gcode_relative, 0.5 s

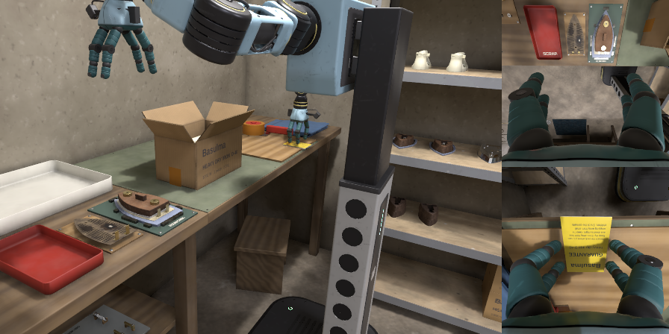R 296 -463 41, 1 0 -100, 0 100 0, 66, tips 18 -41 131, 19 41 131, -19 40 131, -19 -41 131. L 332 461 389, 0 0 -100, 0 -100 0, 112, tips 19 66 131, 19 -66 131, -19 -66 131, -19 66 131. Base. Camera -309 1059 472, 45 -83 -33, -87 -49 3

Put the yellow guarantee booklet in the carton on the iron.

T1 G91 G1 X0.0 Y0.5 Z-6.4 A0.0 B0.1 C-0.5 S65.6
